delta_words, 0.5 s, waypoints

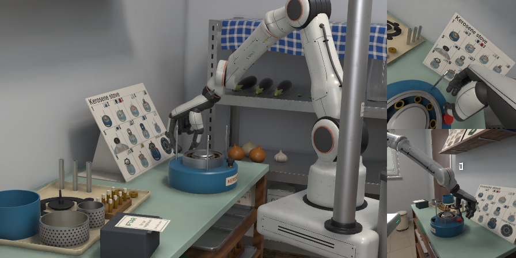R -18 513 2060, -1 100 -1, -92 0 39, 30, tips 22 41 176, 33 93 178, 9 93 178, -14 57 94, -31 56 85. Base. Camera 607, 0 21 98, 100 -2 0

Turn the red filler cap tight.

R right 3 away 13 tipaway 0 open 2t498498501i500500500r500501500l500500500 B500500500
